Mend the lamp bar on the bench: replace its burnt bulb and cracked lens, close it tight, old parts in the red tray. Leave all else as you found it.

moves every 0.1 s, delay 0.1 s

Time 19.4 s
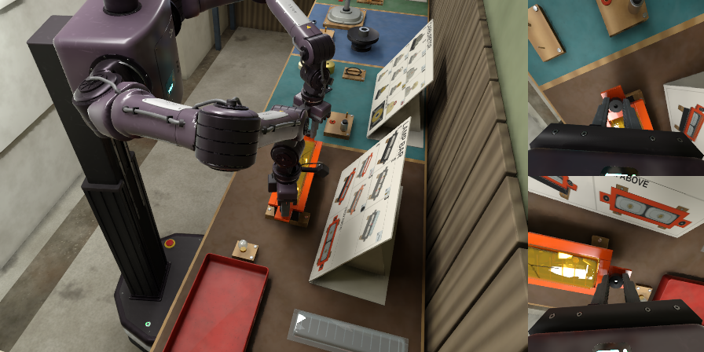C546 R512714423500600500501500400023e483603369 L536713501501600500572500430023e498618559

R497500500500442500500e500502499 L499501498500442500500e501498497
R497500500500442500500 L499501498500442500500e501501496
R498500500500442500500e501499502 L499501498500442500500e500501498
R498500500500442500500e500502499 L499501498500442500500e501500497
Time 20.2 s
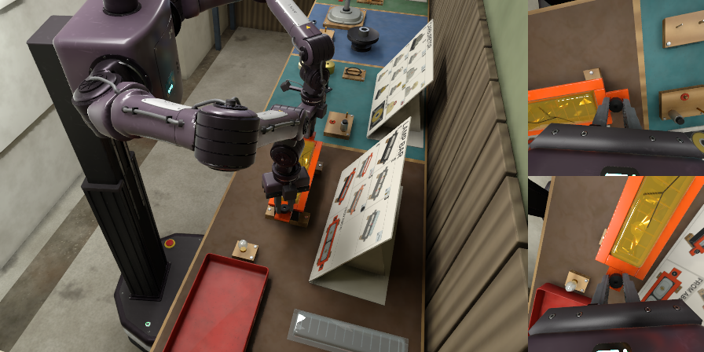C546 R512713423500600500594500534023e483603369 L535713501500600500543499590023e499617558

R498500499500466500500e500493503 L500501499499467500500
L500501499499489500500
hold
hold
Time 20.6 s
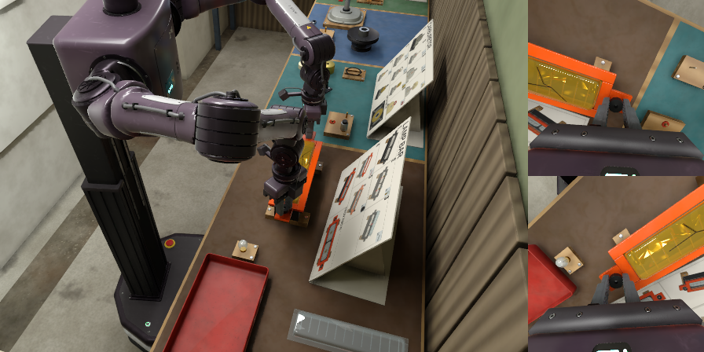C546 R512713423500600500573500569023e483600370 L535713501500600501503499600023e499619558

R499501500500500500500 L499500500500500500500
hold
hold
hold
R499501500500500500510 L499500500500500500510
R499501500500500500509 L499500500500500500509
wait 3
L499501500
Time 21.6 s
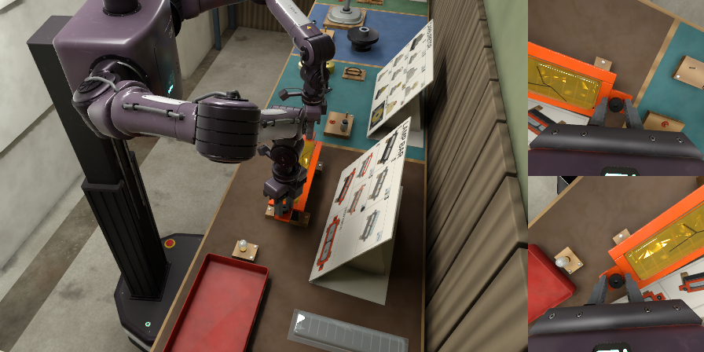C546 R512714423500600500572500569032e483600370 L535713501500600501502499600032e499619558

R499500500500502500500 L499501500500502500500
R499500500500521500500 L499501499499521500500
R499500499500544500500 L500501499499544500500
R499501499500555500500 L500501500500555500500e502489497
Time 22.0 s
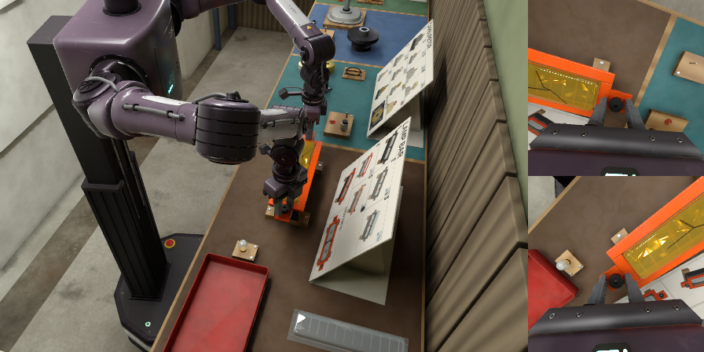C546 R512713424500600500581500559032e483601370 L536713501500600500516500599032e499619558

R499501500500558499500 L499500499500558500500
R499501500500558500500 L499500500500558500500
R499500500500558500500e499510496 L499500500500558499500e502487494
R499500500500558500500 L499501500500558500500
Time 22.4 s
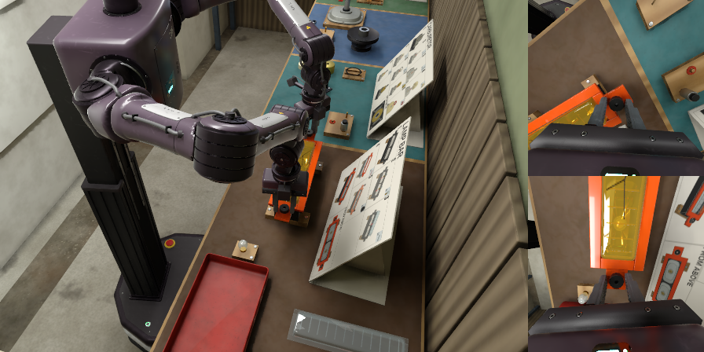C546 R512713423500600500597500476032e482608366 L536713500500600500586500551032e499614557

R499501500500558500500 L499500500500558500500
R499501500500558500500e499510497 L499500500500557500500e501487495
R499500500500558500500 L499501501500558500500
R499501500500558500500 L499501501500558500500
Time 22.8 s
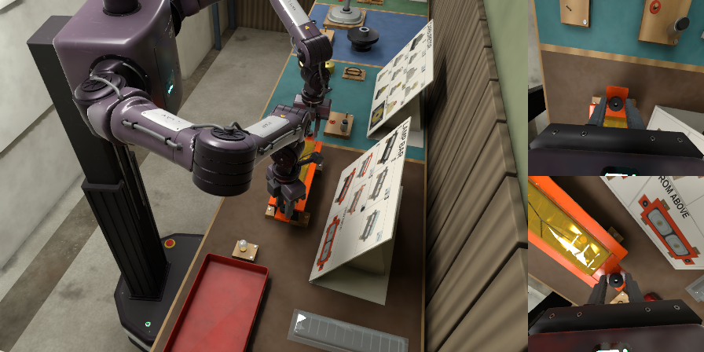C546 R512713423500600500542500409032e481612364 L536713500500600500594500465032e500608554

R498501500500557500500 L499500500499558500500
R499500500499557500500e500507499 L499500499499558500500e500494497
R499501500500558500500 L499500500500558499500e500501500
R499501501500558500500 L499501501500558500500
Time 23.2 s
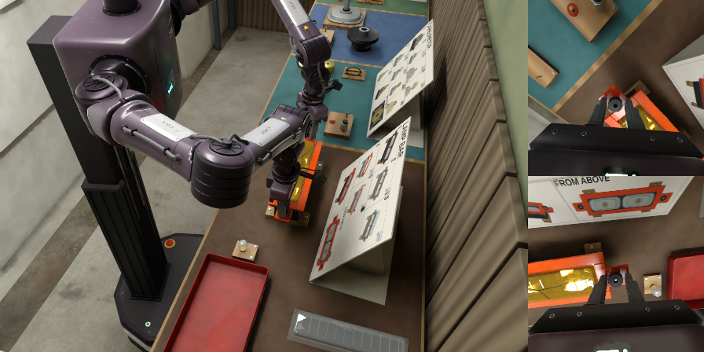C546 R512713423500600500455500410032e480616363 L536713500500600500531500405032e500604552

R499501500500558500500e501502501 L499501500500558500500e500502501
R499501500500558500500e501497502 L499500500500558500500e500504502
R499500500500558500500 L499501501500558500500
R499500501500558500500e501499501 L499500500499557500500e500500500
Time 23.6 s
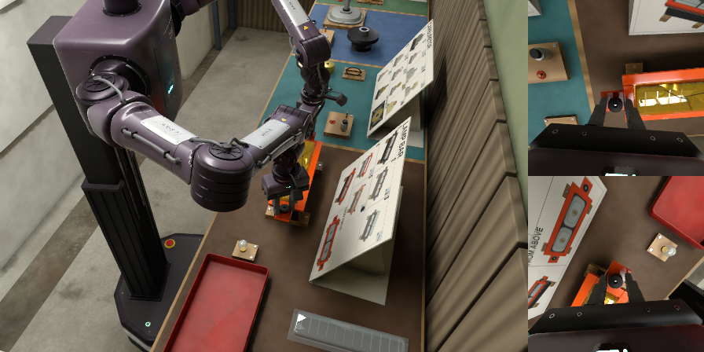C546 R512714423500600500402500479032e480618363 L536713501500600500445500417032e500605553

R499501500500558500500e501498501 L499500499500557500500
R499500500500558500500 L499501501500558500500e500501501
R499501499500558500500e501498501 L499500500500558500500e500504502
R499501500500558500500 L499501500500558500500e500502501
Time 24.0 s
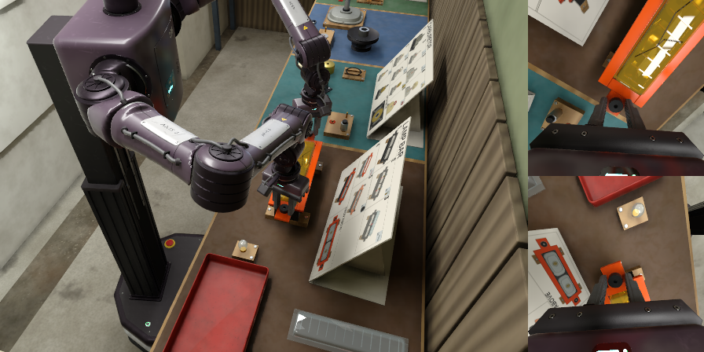C546 R512713423500600500423500563032e480619362 L536713500500600500400500490032e500604552

R499500501500557500500 L499501500500557500500
R499501500500538500500e501504500 L499500500500538500500
R499501499500514500500 L499500500500515500500
hold
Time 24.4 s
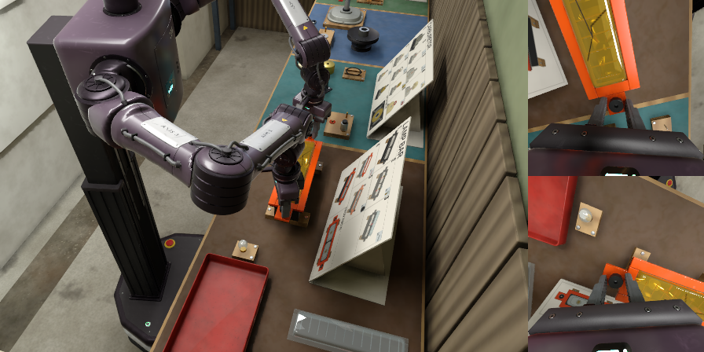C546 R512714423500600500488500599032e480619362 L536713500500600500422500562032e500603552

L499501501
R499500501500500500487 L499500500500499500487
hold
hold
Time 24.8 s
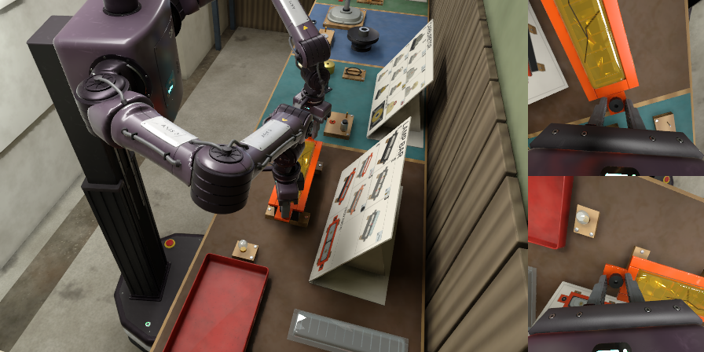C546 R512713423500600500491500600032e480619362 L536713501500600500423500564032e500603551

hold
hold
L500501500
R499501500500498500500 L500501500500498500500
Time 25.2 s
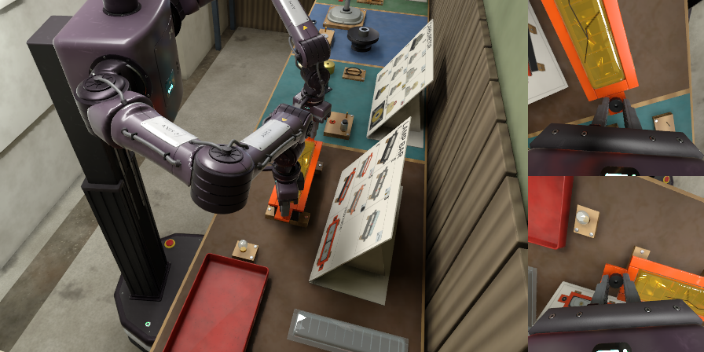C546 R512713423500600500491500600024e480619362 L535713501500600500423500564024e500603551

R499501500500480500494 L500501500500480500494
R499501500500457500500 L500501500500457500500
R499501500500445500500e502492503 L500501500500444500500
R499501501500442500500 L500501500500442499500
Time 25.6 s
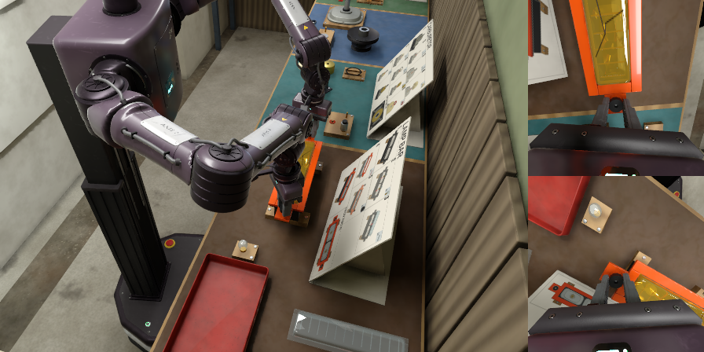C546 R512713423500600500459500591024e480618363 L536713500500600500407500536024e500605553

R499501501500442500500e503489505 L499501500500442499500
R499501501500442500500 L499501500500442500500
R499501501500442500500 L499501500500442500500e499510505
R498501501500442500500 L499501500500442500500
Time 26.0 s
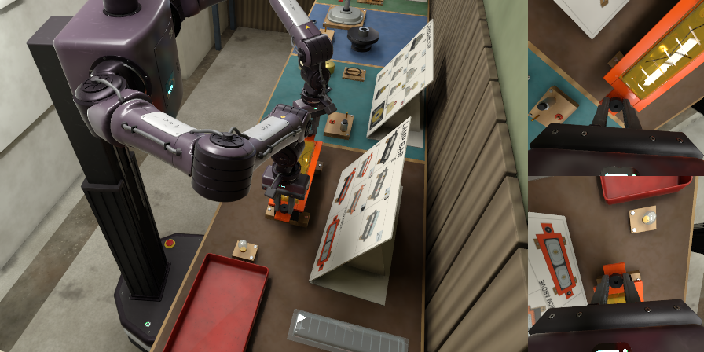C546 R512713423500600500403500525024e481613364 L536713501500600500414500449024e499612556

R498501501500441500500e503489506 L499501500500442500500
R498501501500441500500 L499501499500442500500
R498501501500442500500 L499501499500442500500e500507501
R498501501500442500500 L498501499500442500500e500501499
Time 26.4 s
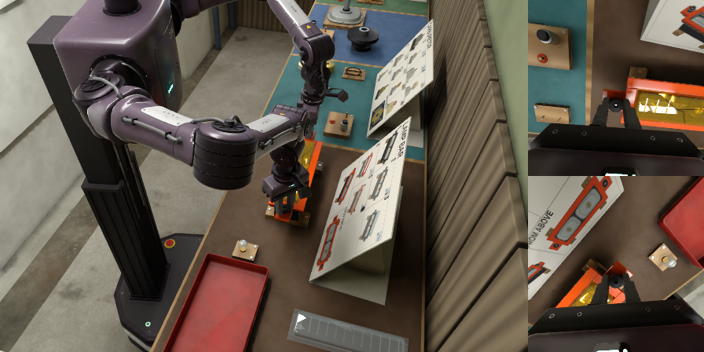C546 R512713423500600500420500440024e482609366 L536713501500600500486500401024e499616558

R498501501500442500500e503487509 L498501499500442500500
R497501501500442500500e502491506 L498501499500442500500e501500498
R497501501500441500500 L499501499500442500500
R497501500500441500500e502496505 L499501499500442500500e500500497
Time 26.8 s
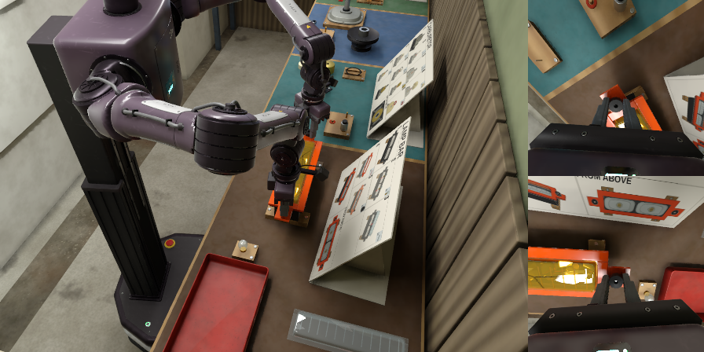C546 R512713423500600500497500400024e482604368 L536713501500600500569500427024e499617558

R497501500499442500500e501500501 L499501499500442500500e501499497
R497501500499442500500e501502501 L499501498500442500500e501501498
R498501500500442501500 L499501498500442500500e501501498
R498501500500442501500e501501501 L499501498500442500500e501502499
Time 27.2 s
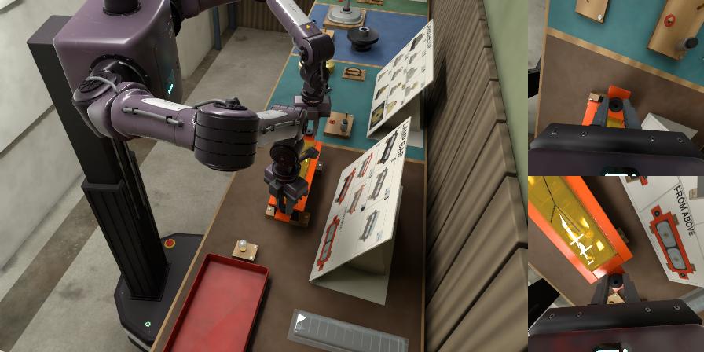C546 R512713423501600500576500435024e483603369 L536713501500600500600500508024e499617558

R498501500500442500500e501505500 L500501498500442500500e501499498
R498501499500442500500e500502499 L500501498500442500500
R498501499500442500500 L500501499500442500500e501500500
R498501499500444500500 L500501499500444499500e500499499
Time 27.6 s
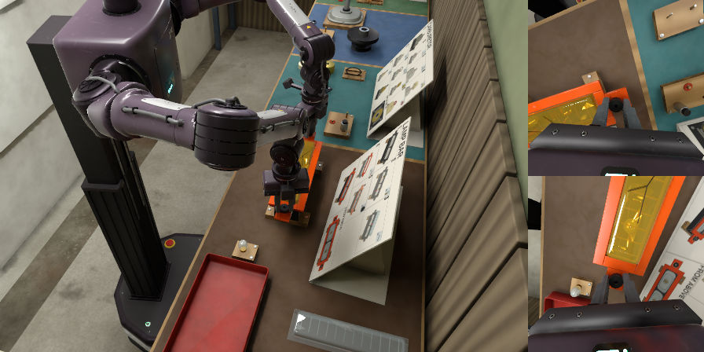C546 R512713423500600500598500519024e483603369 L535713501500600500556500583024e499618558

R499501499500462500500 L500501499500463499500
R499501499500485500500 L500501499500485500500
hold
hold
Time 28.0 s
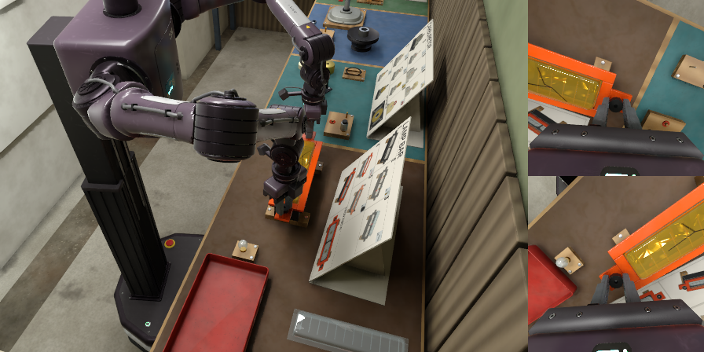C546 R512713423500600500573500568024e483600370 L535713501500600500504500600024e499618558

R499501499500500500510 L500501499500501499510
R499501500500500500508 L500501499500501499508
hold
hold
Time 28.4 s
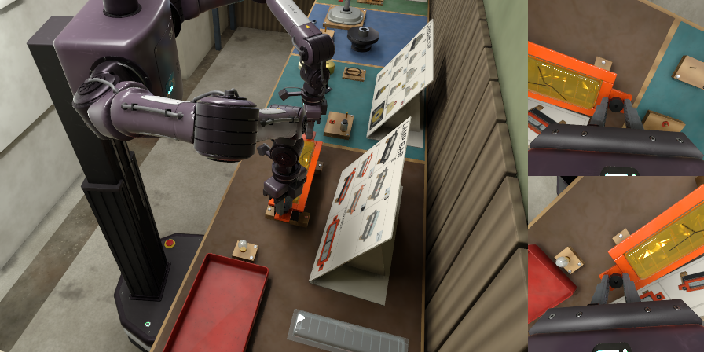C546 R512713423500600500572500569031e483600370 L536713501500600500503500600034e499618558

R499500500500502500500 L499501500500502500500
R499500500500520500500 L499500500500520500500
R499501500500544500500 L499500500500544500500e502491496
R499501500500556500500 L499500500500556500500
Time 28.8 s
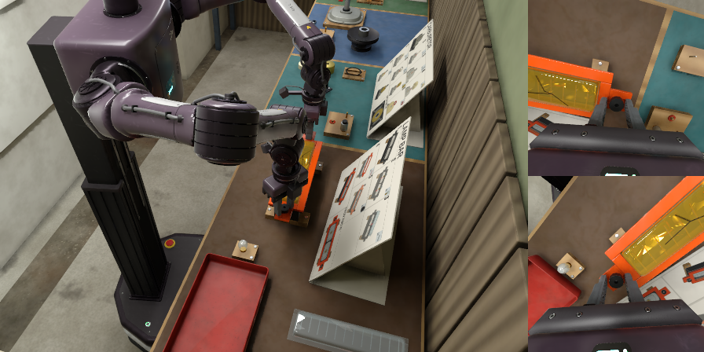C546 R512713423500600500586500551032e483601370 L536713500500600500525500597032e499617558

R499501500500557500500 L499501500500557500500e501487497
R499501500500557500500 L499501500500557500500
R499500500500558499500 L499500500500558500500
R499500500500559500500 L498500500500559500500e501486495
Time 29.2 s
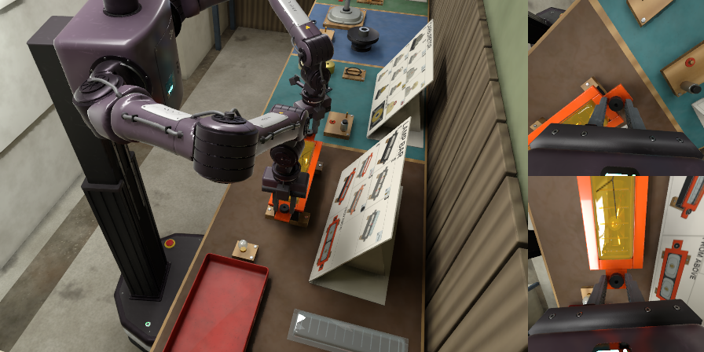C546 R512713423500600500594500465032e482607367 L536713500500600500591500542032e499612556

R499501500500558500500 L499500500499558500500
R500501500500558500500e500509499 L500500500500558500500
R499501500500558500500 L499501501500558500500
R499500500500558500500 L498501501500557500500
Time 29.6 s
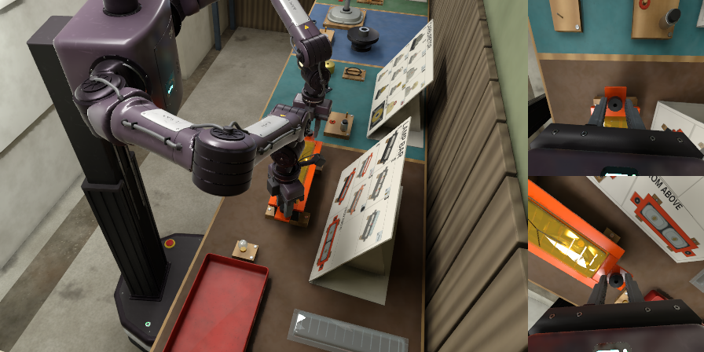C546 R512713423500600500531500405032e481612364 L536713500500600500589500454032e500607553

R499500500500558500500 L499500500500558500500e501497497
R498501500500557500500 L499500500499558500500e500501501
R499501500500558500500 L499501500499558500500e500501501
R499501500500558500500 L499501500500558499500e500500500
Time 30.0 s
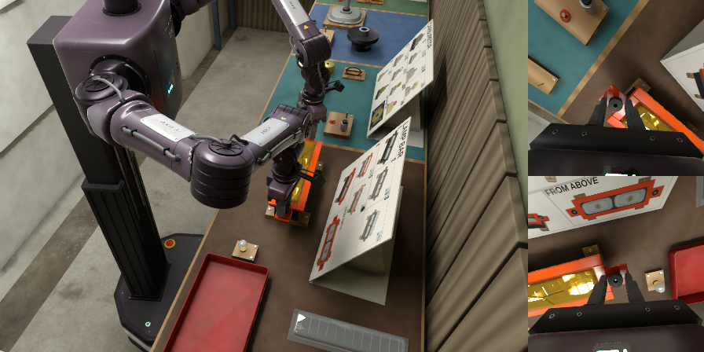C546 R512713423500600500446500416032e480616363 L536713501500600500521500402032e500604553

R499501500500558500500e501501502 L499501500500558499500e500502501
R499500500500558500500e502497503 L499501500500558500500e500502501
R499500501500558500500 L499500500500558500500e501501498
R499501501500558500500e501499502 L499500500500558500500e501500498
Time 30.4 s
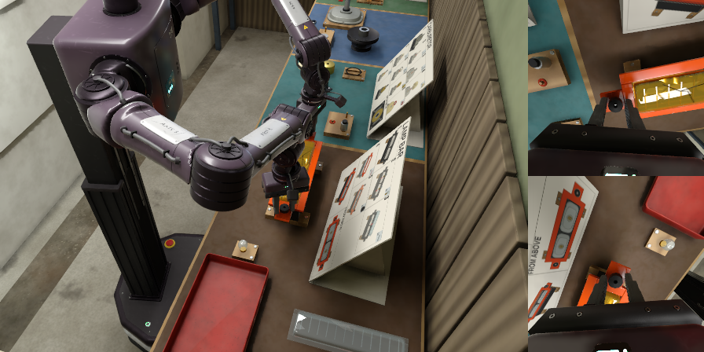C546 R512713423500600500400500490032e480617362 L536713501500600500436500423032e500605553

R499501500500558500500 L499500500500558500500e500500500
R499500500500558500500e500503500 L499501500500558500500e500502501
R499500500500558500500e501497501 L499501500500558500500e500502501
R499501500500558500500e501497501 L499501500500558500500
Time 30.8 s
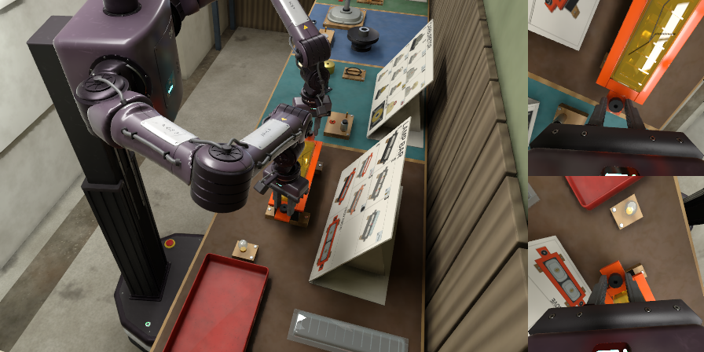C546 R512713423500600500430500572032e480618362 L536713500501600500400501502032e500605553

R499501500500556500500 L499500501500556500500
R499501500500538500500 L499500500500537500500
L499501500500514500500
R499500500500502500500
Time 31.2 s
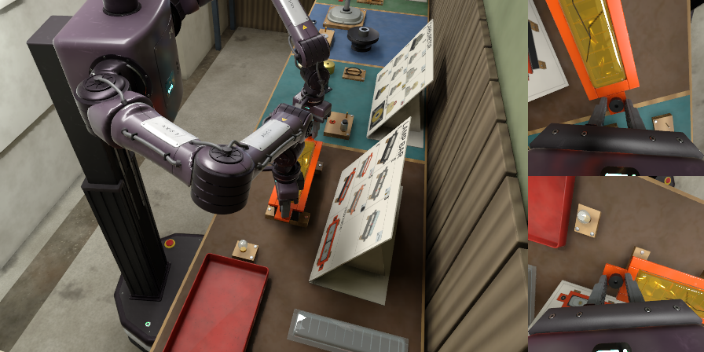C546 R512713423500600500490500600032e480619363 L536713500501600500423500563032e500602551

hold
R499500500500500500487 L499500500500500500487
hold
hold
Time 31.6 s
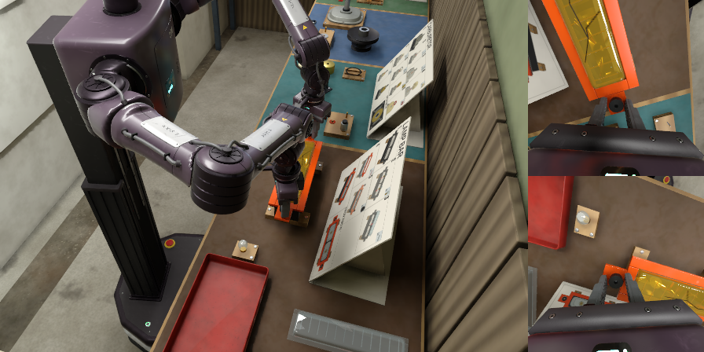C546 R512713423500600500491500600032e480619362 L536713501500600500423500564032e500602551

hold
hold
hold
R499501500500498500493 L500500500500498500493
R499501500500480500504 L500500500500480500504
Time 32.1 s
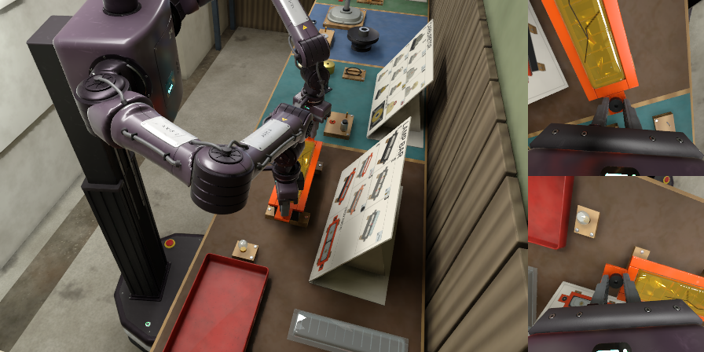C546 R512713423500600500491500600024e480619362 L536713501500600500423500564025e500602551

R499501500500457500500e501492502 L499500500500456500500e500508504
R499501501500445500500 L499500500500444500500
R499501501500442500500e502489502 L499500500500442500500
R499501501500442500500 L499500500500442500500
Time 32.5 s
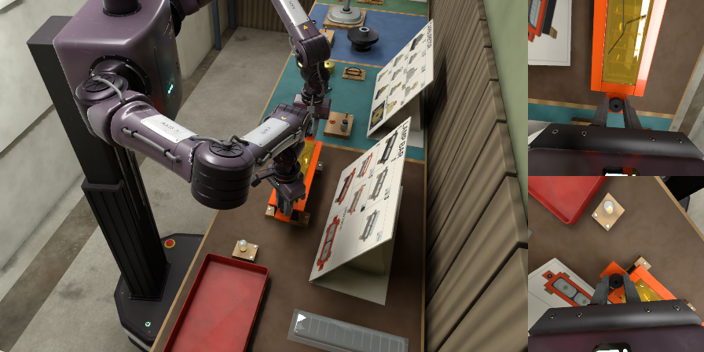C546 R512713423500600500440500580024e480617363 L536713501500600500401500514025e500605553

R499501501500442500500 L499500499500443500500
R499501501500442500500e502491504 L499500499500443500500
R498501501500441500500 L499500499500442500500
R498501502500442500500e503488506 L499500499500442499500e499510503
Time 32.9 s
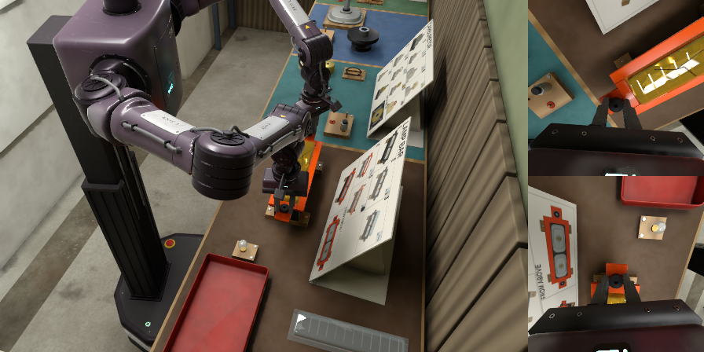C546 R512713423500600500400500503024e481612364 L536713501500600500427500432025e499611556

R498501502500442500500 L499500499500442499500
R498501501500442501500 L499500499500442500500
R497501501500442501500e503488507 L499500499500442500500e500509501
R497501501500442500500 L499500499500442500500e501499499
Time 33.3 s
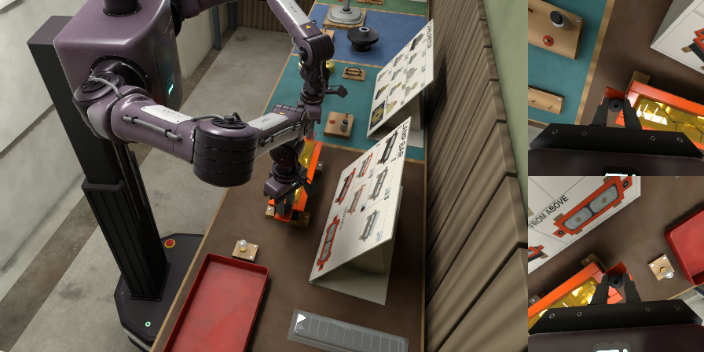C546 R512713423500600500435500424024e482608366 L536713501500600500508500400025e499616558

R497501501500441500500 L499500499500442500500
R497501501500442501500e501495504 L499500499500443500500e502500498
R497501500499442501500e501499503 L499500499500442500500
R497501500500441500500e500501501 L499500499500442500500e501500498
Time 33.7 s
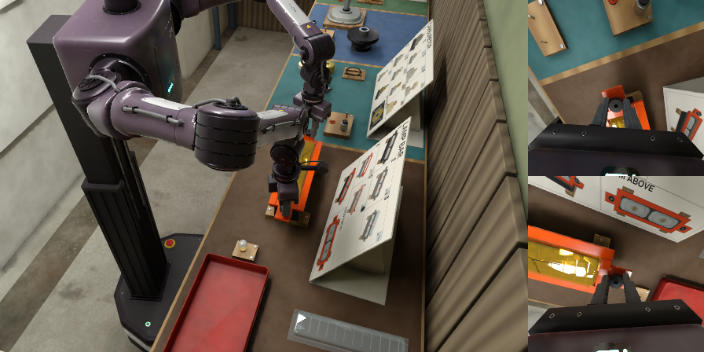C546 R512713423500600500519500402024e483603369 L536713501500600500583500444025e499617558

R497501500500442500500e500501500 L499500499500442500500e501498497
R497501500500442500500 L499500499500442500500e501500499
R497501499499442500500e501500501 L499500499500442500500e501499498
R498501499499442500500 L499500499500442500500
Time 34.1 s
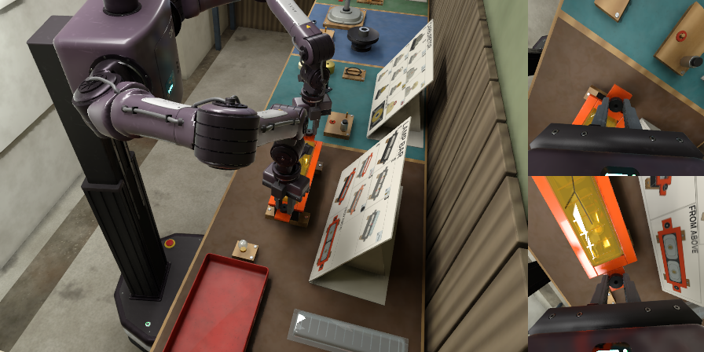C546 R512713423500600501589500454024e483601369 L536713501500600500595500530025e499617558

R498501499500442500500e499504498 L499500499500442500500e501500499
R498501499500442500500 L500500499500442500500
R498501499500444500500 L500500499500444500500e500506501
R499501499499462500500 L500500499500462500500
